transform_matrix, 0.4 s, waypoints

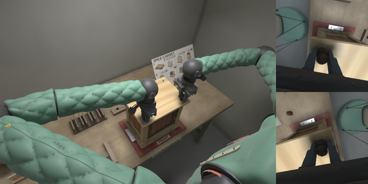R 497 -167 304, 0 0 -100, -100 8 0, 27. L 496 83 304, 0 0 -100, 100 -7 0, 27. Base. Camera 127 362 998, 57 -36 -74, -53 -85 1
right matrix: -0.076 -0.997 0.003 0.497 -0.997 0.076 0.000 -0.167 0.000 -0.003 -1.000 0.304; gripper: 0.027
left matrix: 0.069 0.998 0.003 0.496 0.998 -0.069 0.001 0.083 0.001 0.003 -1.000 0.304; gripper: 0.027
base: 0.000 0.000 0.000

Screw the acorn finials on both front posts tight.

right matrix: -0.828 -0.561 0.001 0.497 -0.561 0.828 -0.001 -0.167 0.000 -0.001 -1.000 0.304; gripper: 0.000
left matrix: 0.824 0.566 0.001 0.496 0.566 -0.824 0.001 0.082 0.001 0.000 -1.000 0.304; gripper: 0.000
